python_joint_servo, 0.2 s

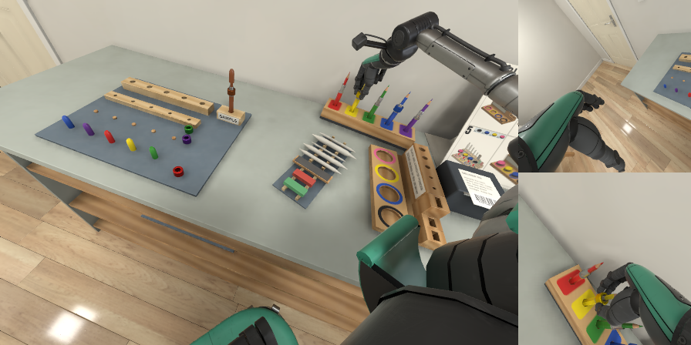R joints 114 90 -96 79 66 -64 27, 496 -677 915, -7 -11 -99, 80 -59 0, 15, tips 15 32 124, 24 61 125, 6 63 125, -10 40 63, -21 40 56. L joints 147 48 -77 81 83 -115 44, 484 287 1290, 0 0 -100, -95 -30 0, 96, tips 15 12 123, 21 -106 124, 4 -106 125, -13 -107 122, -28 -104 102. Torso joints 169. Base. Head -32 39. Camera 166 -46 1207, 50 -42 -76, -52 -84 12
right.servo_j([1.990, 1.570, -1.677, 1.373, 1.154, -1.124, 0.471])
right.gripper.move(0.015)
right.move_thumb(0.015, 0.032, 0.124)
right.move_index(0.024, 0.061, 0.125)
right.move_middle(0.006, 0.063, 0.125)
right.move_ring(-0.010, 0.040, 0.063)
right.move_little(-0.021, 0.040, 0.056)
left.servo_j([2.562, 0.836, -1.344, 1.411, 1.450, -2.013, 0.775])
left.gripper.move(0.096)
left.move_thumb(0.015, 0.012, 0.123)
left.move_index(0.021, -0.106, 0.124)
left.move_middle(0.004, -0.106, 0.125)
left.move_ring(-0.013, -0.107, 0.122)
left.move_little(-0.028, -0.104, 0.102)
torso.move(0.169)
base.move(0.000, 0.000, 0.000)
head.move(-0.566, 0.683)

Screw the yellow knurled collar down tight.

right.servo_j([2.024, 1.437, -1.736, 1.310, 0.973, -1.382, 0.989])
right.gripper.move(0.001)
right.move_thumb(0.016, 0.042, 0.121)
right.move_index(0.023, 0.057, 0.123)
right.move_middle(0.006, 0.056, 0.122)
right.move_ring(-0.010, 0.040, 0.060)
right.move_little(-0.021, 0.040, 0.055)
left.servo_j([2.568, 0.835, -1.347, 1.407, 1.452, -2.012, 0.773])
torso.move(0.168)
head.move(-0.566, 0.681)
